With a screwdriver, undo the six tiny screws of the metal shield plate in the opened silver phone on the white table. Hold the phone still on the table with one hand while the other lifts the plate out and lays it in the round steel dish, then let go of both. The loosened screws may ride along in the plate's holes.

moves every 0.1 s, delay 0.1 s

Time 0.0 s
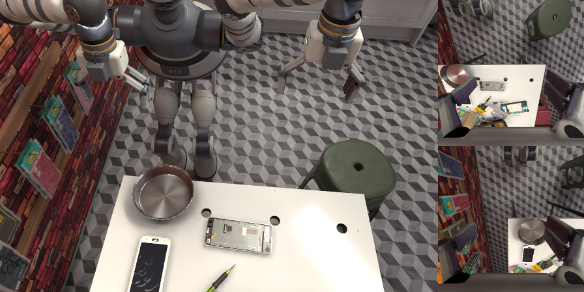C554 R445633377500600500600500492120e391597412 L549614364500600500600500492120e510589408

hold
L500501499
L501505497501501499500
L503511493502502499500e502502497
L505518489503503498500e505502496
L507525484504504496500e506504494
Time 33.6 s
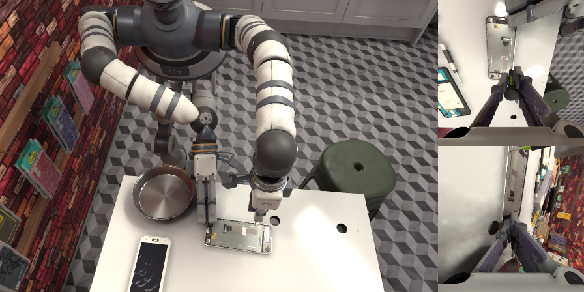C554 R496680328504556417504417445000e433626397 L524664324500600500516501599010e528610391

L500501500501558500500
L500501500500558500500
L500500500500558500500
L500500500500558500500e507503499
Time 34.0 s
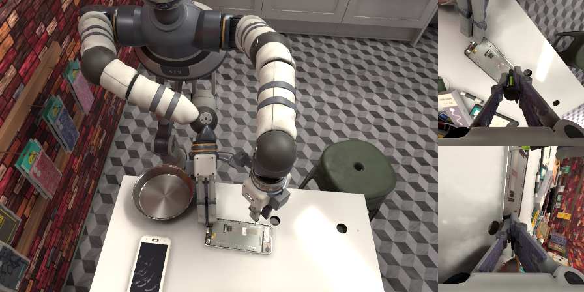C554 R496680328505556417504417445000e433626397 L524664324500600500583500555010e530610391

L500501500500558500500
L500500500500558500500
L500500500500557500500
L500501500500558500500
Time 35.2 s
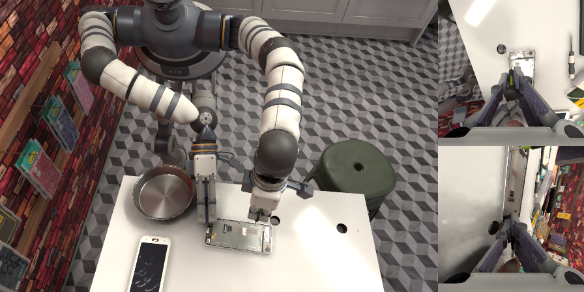C554 R496680328505555417504417445000e433626397 L525664324500600500469500405010e534613391

L500501499500558500500e505505499
L501500499500558500500
L500500499500558500500
L500502499500555500500
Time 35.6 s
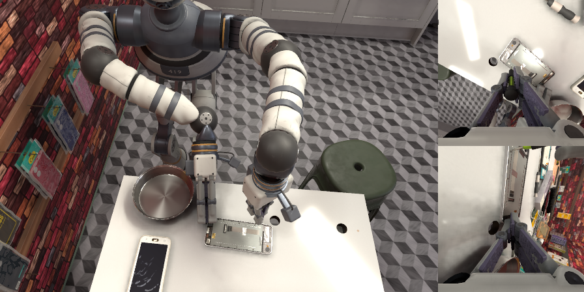C554 R496680328505556417504417445000e433626397 L525664324500600500409500458010e536615390

L500502499500535500500
L500503500500514500500
L500503500
L500504499
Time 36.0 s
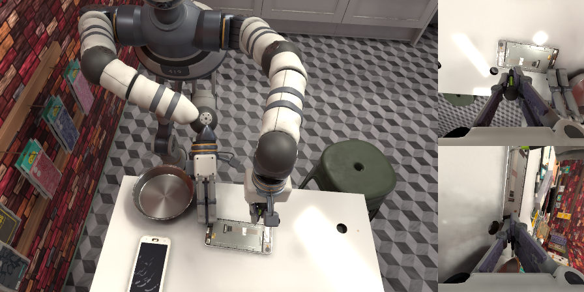C554 R496680328505555417504417445000e433626397 L525665324500600500400500499010e536615390

L500504499
hold
hold
hold
hold
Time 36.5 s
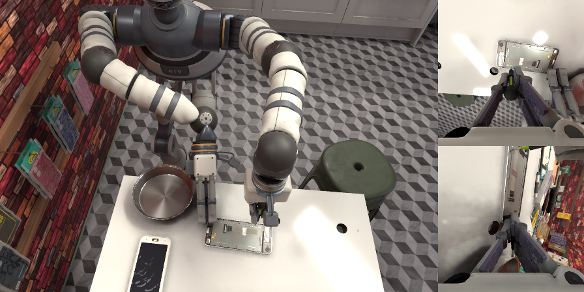C554 R496680328505555417503417445000e433626397 L525665324500600500400500500010e536615390

hold
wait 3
L500504499500477500500
L500504500500454500500
L500504500500443500500
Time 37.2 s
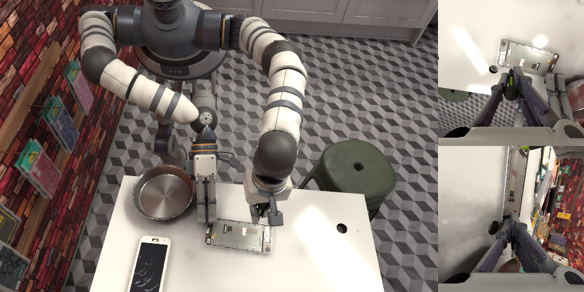C554 R496680328505555417503417445000e433626397 L525665324500600500402500479010e536615390

L500504500500442500500
L500504499500441500500
L500504499500441500500
L500504499501441500500e498502500
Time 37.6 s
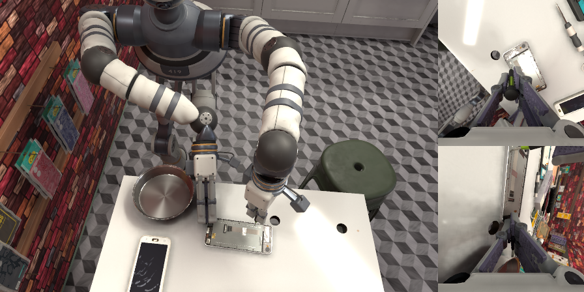C554 R496680328505555417503417445000e433626397 L525665324500600499448500415010e536613391

L499504500501440500500
L499504500500441500500
L499504499500441500500
L500504499501441500500
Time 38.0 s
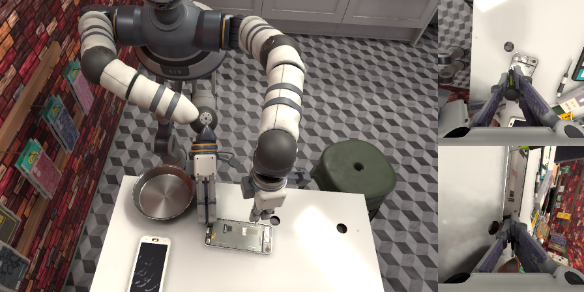C554 R496680328505555417503417445000e433626397 L525665324500600499527499404010e535612391

L500504499501442500500
L499504499500441499500
L499504499500441499500
L500504499501441500500
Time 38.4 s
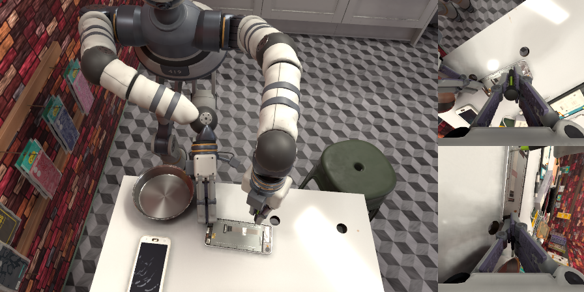C554 R496680328504555417503417445000e433626397 L524665324500600499589500455010e533611391

L501504499501441500500
L500504499501440500500e498502499
L500504499500442499500
L501504499500441500500
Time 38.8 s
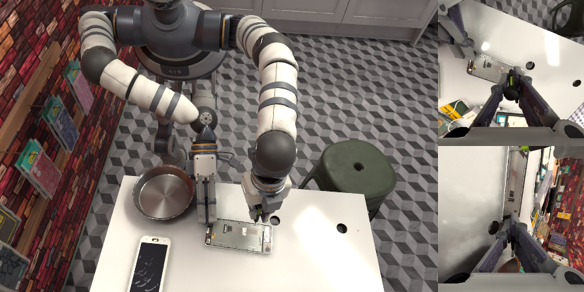C554 R496680328505555417503417445000e433626397 L524665324500600500594500534010e531611391

L501504499501441500500
L501504499501442500500
L500504499501441499500
L501504500501441499500
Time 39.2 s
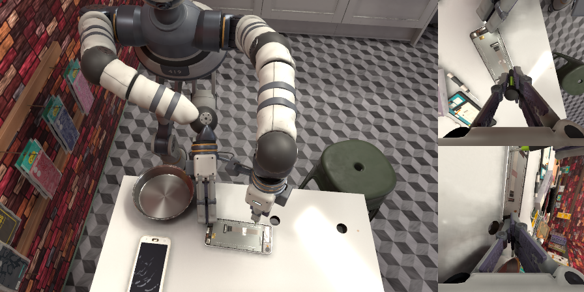C554 R496680328505555417503417445000e433626397 L524665324499600500539501592010e529611391

L501504500501441500500
L501504500500440500500
L501504500501441500500
L500504500501441500500
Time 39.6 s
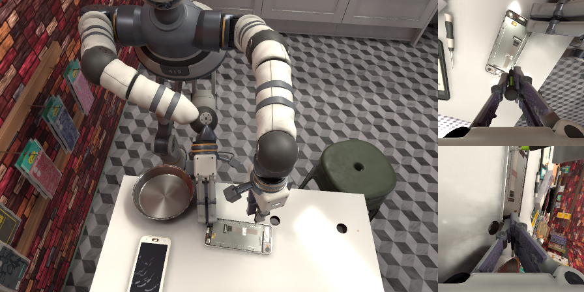C554 R496680328504555417503417445000e433626397 L525665324499600499458501591010e527610391

L500504500501446500500
L500501500501464499500
L500499500501488500500
L500498500500519500500
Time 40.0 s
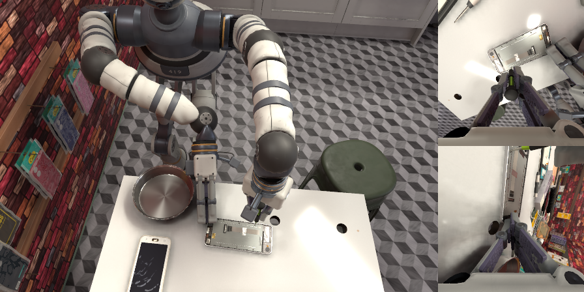C554 R496680328504555417504417445000e433626397 L525665324500600500414500551010e525609391

L500499499500543500500
L499500499500555500500
L499501499500557500500e507503499
L499500500500558500500
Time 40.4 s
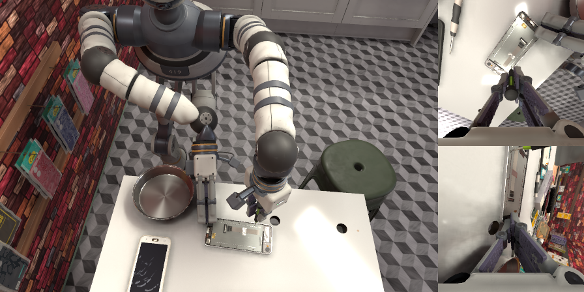C554 R496680328504556417504417445000e433626397 L525664324500600500457500590010e526610391

L500500500500557500500
L500500500500557500500
L500501500500557500500
L500501500500557500500
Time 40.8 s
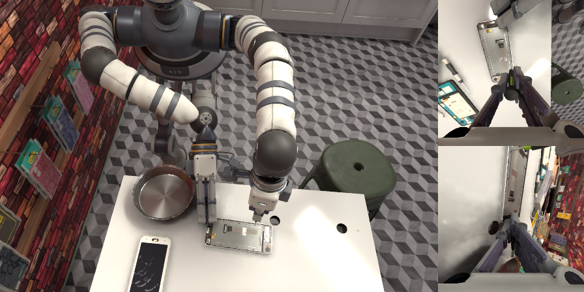C554 R496680328505556417504417445000e433626397 L524664324500600500537500593010e528610391

L499501500501557500500
L500500500501557500500
L500500500500558500500
L501501500500557500500
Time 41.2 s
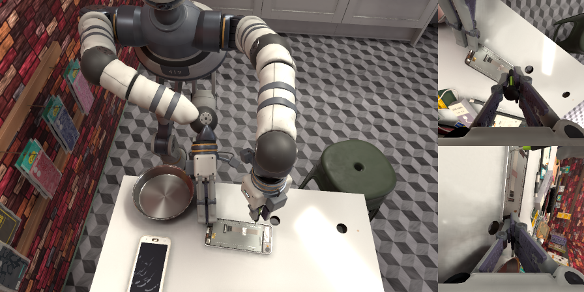C554 R496680328505556417504417445000e433626397 L524664324500600500593500537010e530611391

L500501500500558500500
L500500500500557500500
L500500500500557500500
L501500500500558500500e508502500
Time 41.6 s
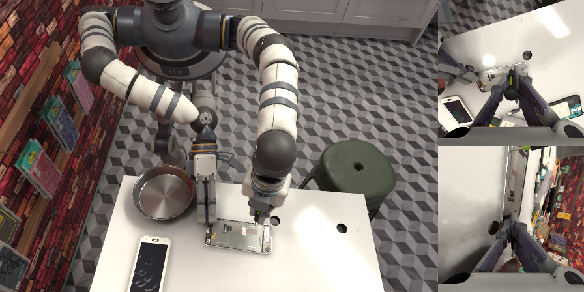C554 R496680328505555417504417445000e433626397 L524664324500600500586500448010e532611391

L501501500500558500500
L501501500500557500500
L500501499500557500500
L500500499500558500500
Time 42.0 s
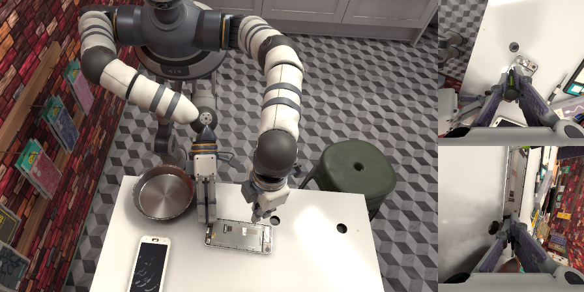C554 R496680328505555417504417445000e433626397 L525664324500600500531500405010e534612391

L500500499500558500500
L501500499500557500500
L500501499500557500500
L501501499500557500500
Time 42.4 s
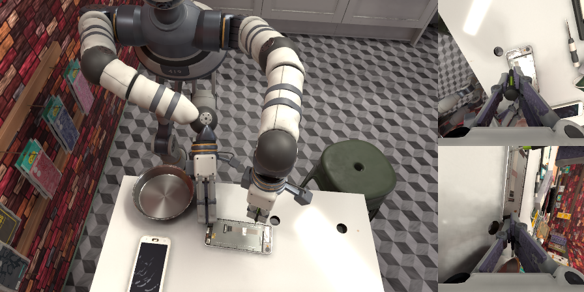C554 R496680328505556417504417445000e433626397 L525664324500600500451500413010e535613390

L500500499500557500500
L500500499500557500500
L500501499500553500500
L500502499500535500500
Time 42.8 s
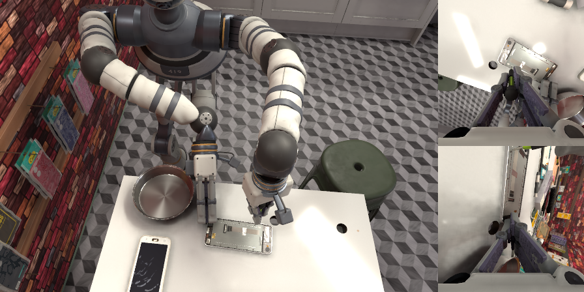C554 R496680328505556417504417445000e433626397 L525664324500600500403500476010e535614390

L500503499500514500500
L500504500
L500504500
hold
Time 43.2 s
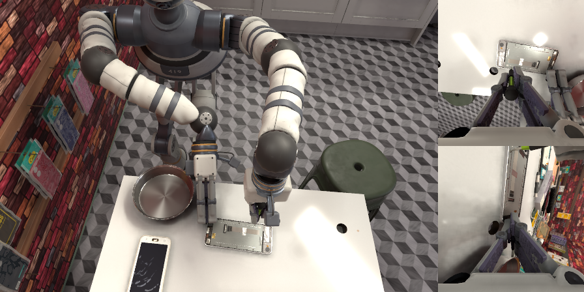C554 R496680328505555417504417445000e433626397 L525665324500600499400500497010e536614390

R500505500
hold
R500504500
hold
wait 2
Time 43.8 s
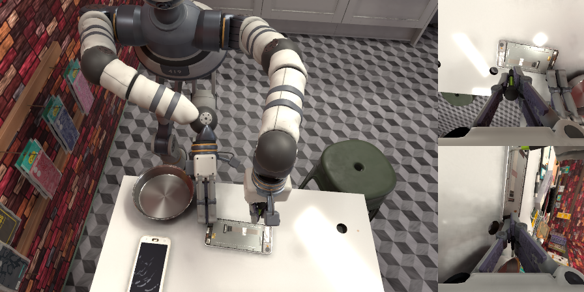C554 R496680328505555417503417445000e433626397 L525665324500600499400500497010e536614390

L500504499501477500500e501505499
L500504500501454500500e500503500
L501504500500443501500
L500504500500441500500
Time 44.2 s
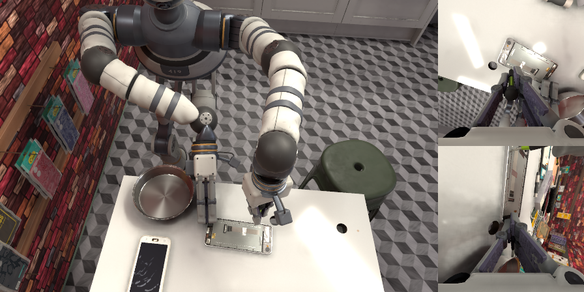C554 R496680328505555417503417445000e433626397 L525665324500600500409500458010e536615390

L500504500501442500500
L500504500501441500500
L500504500500441500500
L499504500500440499500
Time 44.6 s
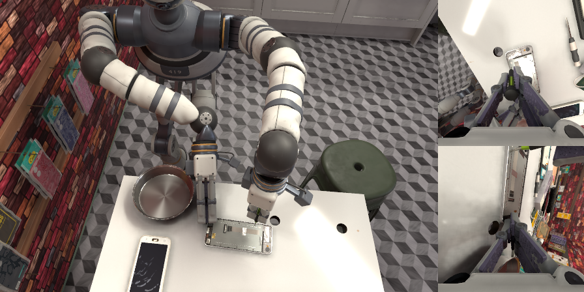C554 R496680328505555417503417445000e433626397 L525665324499600499468499405010e535613391

L499504500501441499500
L500504499501441500500
L500504499501441500500
L500504500500441500500e500499500
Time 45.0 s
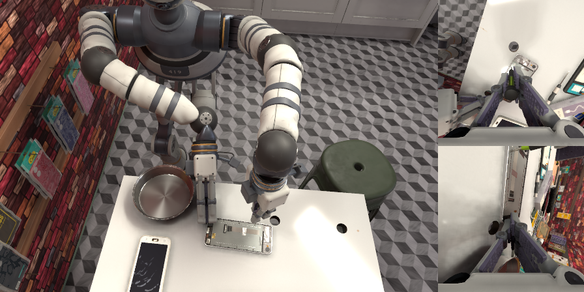C554 R496680328505555417503417445000e433626397 L525665324500600500549500413010e534612391

L500504500500441500500e501498500
L500504499500441500500
L500504499501441500500
L500504499501441500500
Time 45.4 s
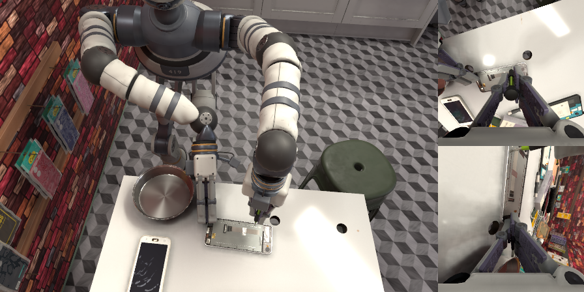C554 R496680328505555417503417445000e433626397 L524665324500600499597500476010e533611391

L500504499501442500500
L500504499501442500500
L500504499501442499500
L500504499501441500500
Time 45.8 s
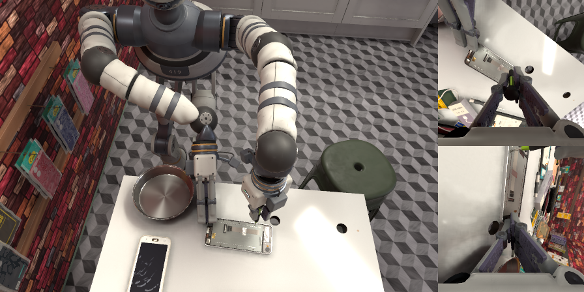C554 R496680328505555417503417445000e433626397 L524665324500600500583501555010e530611391

L500504499500441500500
L500504500500441500500
L500504499501441500500
L501504499501441500500
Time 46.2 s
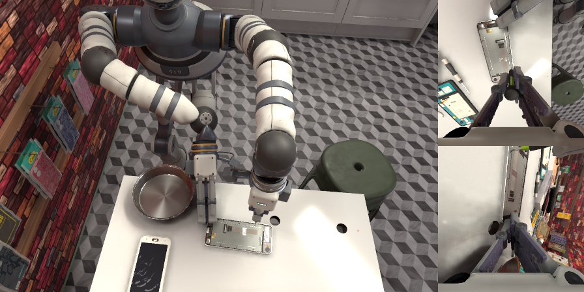C554 R496680328504555417503417445000e433626397 L524665324500600499517501599010e528610391

L501504499501441500500e498502499
L500504500500440500500
L501504500501441500500
L500504500501445500500
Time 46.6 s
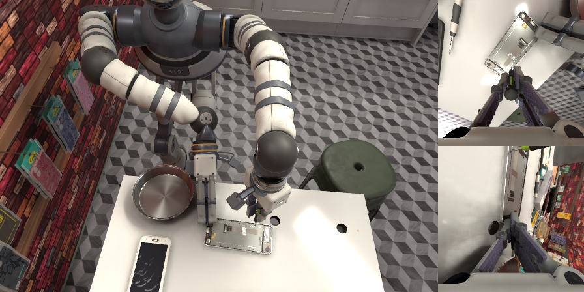C554 R496680328504555417503417445000e433626397 L525665324500600499439500579010e527610391

L500501500501464500500
L500499500500488499500
L500498500500519500500
L500499499500543500500
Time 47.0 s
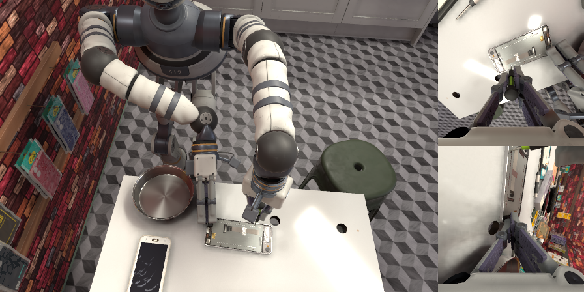C554 R496680328504555417503417445000e433626397 L525664324500600500415500552010e525609391

L500500499500554500500
L499501499500558500500
L499500500500557500500
L500500500501557500500
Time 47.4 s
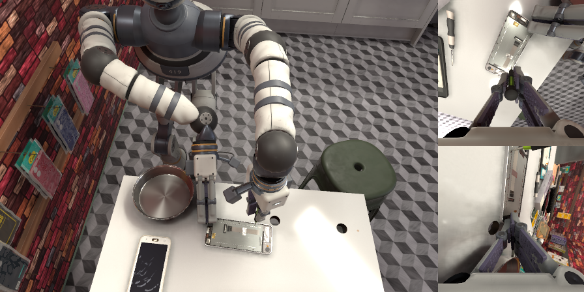C554 R496680328504555417503417445000e433626397 L524664324500600500474500597010e527610391

L500500500500558500500
L499501500500558500500
L499500500500557500500
L500501500500557500500
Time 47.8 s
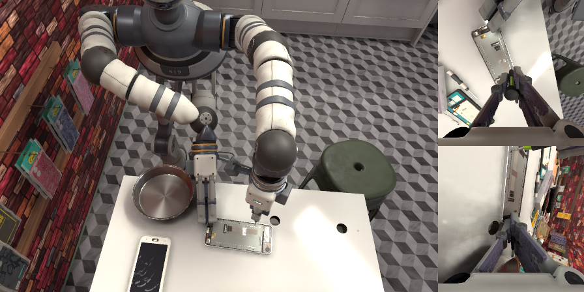C554 R496680328505555417503417445000e433626397 L524664324500600500562500578010e528610391

L501501501500557500500e508501499
L500500501500557500500
L500500500500557500500
L500501500500558500500
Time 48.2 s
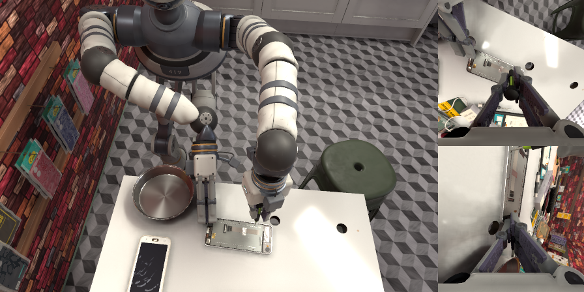C554 R496680328505555417504417445000e433626397 L524664324500600500600500508010e531611391

L501501500500557500500
L501501500500557500500
L500500499500557499500
L500500499500558499500
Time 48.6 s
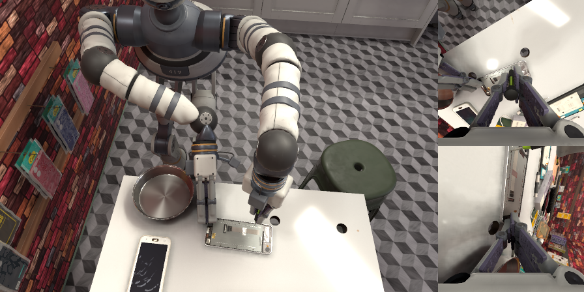C554 R496680328505555417504417445000e433626397 L525664324500600500581500441010e532611391

L500500500500558500500
L501501500500557500500
L501501499500558500500
L500501499500558500500
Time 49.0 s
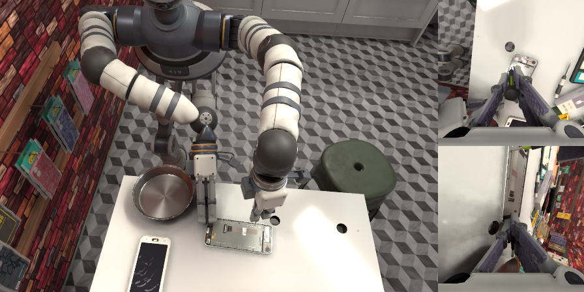C554 R496680328505555417504417445000e433626397 L525664324500600500502500400010e534612391

L500500499500558500500
L501500499500558500500e505506498
L501500499500557500500
L501501499500558500500
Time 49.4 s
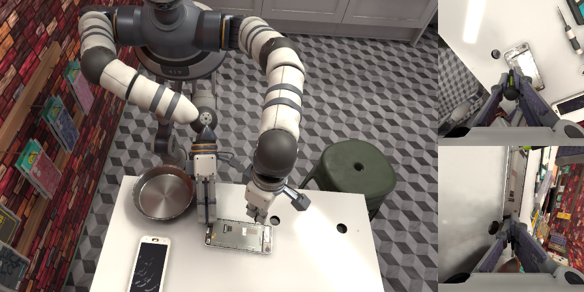C554 R496680328505555417504417445000e433626397 L525664324500600500435500424010e535613390

L499501499500557500500
L499501499500554500500
L500502499500536500500
L500503499
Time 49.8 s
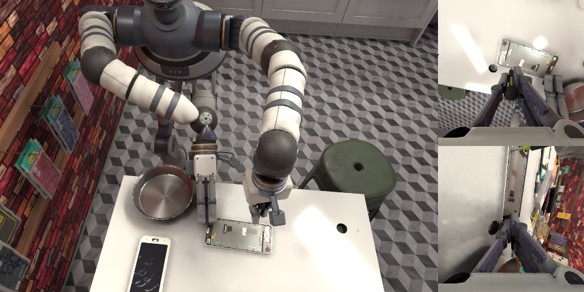C554 R496680328505555417504417445000e433626397 L525664324500600500400500491010e536615390

L500503499
L500504500
hold
hold
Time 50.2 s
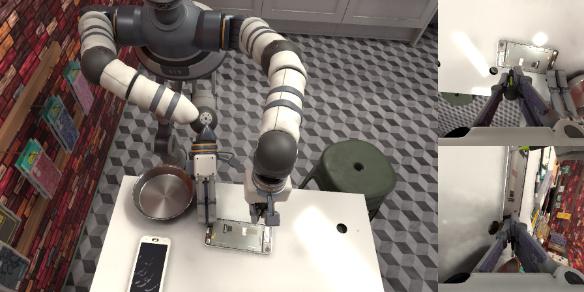C554 R496680328505555417503417445000e433626397 L525665324500600499400500497010e536615390

L500504499
hold
hold
hold
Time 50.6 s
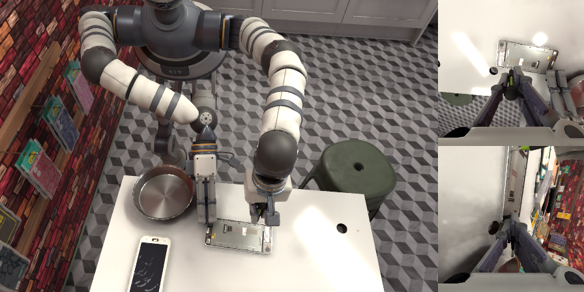C554 R496680328505555417503417445000e433626397 L525665324500600500400500497010e536615390

hold
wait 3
L500502499
L500499499
hold
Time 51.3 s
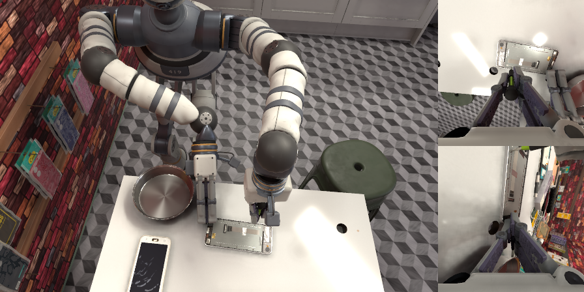C554 R496680328505555417504417445000e433626397 L525665324500600500400500497010e536615390

hold
L501501500
L501502499
L500503499
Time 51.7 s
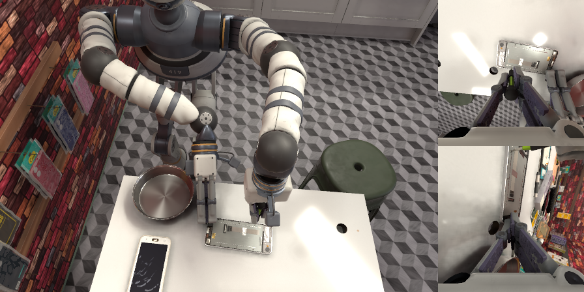C554 R496680328505555417504417445000e433626397 L525664324500600500400500496010e536615390

L499504500
hold
L500504499
L500504499
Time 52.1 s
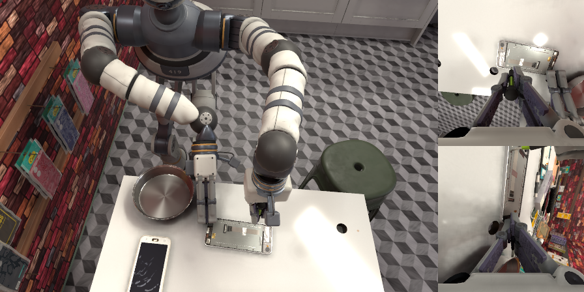C554 R496680328505555417504417445000e433626397 L525665324500600499400500496010e536615390

hold
hold
hold
hold
hold
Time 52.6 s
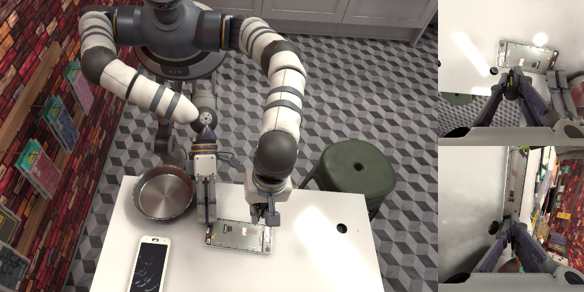C554 R496680328505555417503417445000e433626397 L525665324500600500400500496010e536615390

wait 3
L500504500500477500500
L500504500500455500500
L500504500501444500500
L500504500501442500500
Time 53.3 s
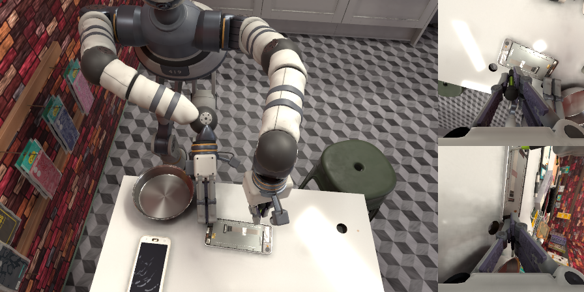C554 R496680328505555417503417445000e433626397 L525665324500600499406500467010e536614390

L500504500500442500500
L500504500500442500500
L499504500500441500500e500498500
L499504500501442500500
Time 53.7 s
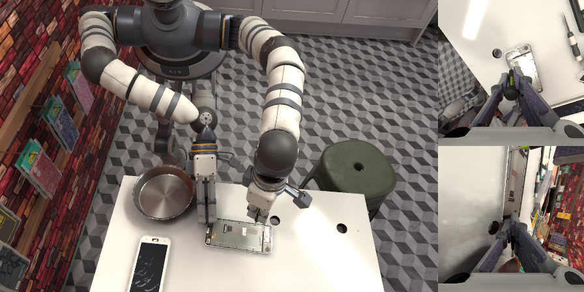C554 R496680328505555417503417445000e433626397 L525665324500600499460499408010e535613391

L499504500500442500500
L499504499500442500500
L499504499501442500500
L500504499501442500500
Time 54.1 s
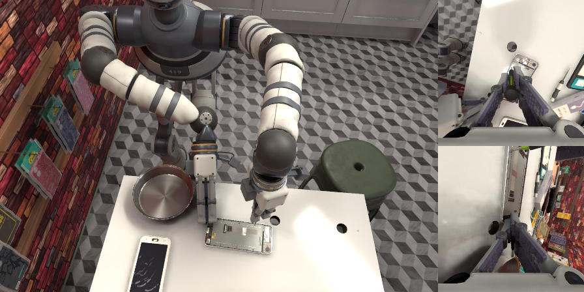C554 R496680328505555417503417445000e433626397 L525665324500600499540499408010e534611391

L500504499500442500500
L500504499500441500500
L500504499500442499500e498499500
L499504499501442499500
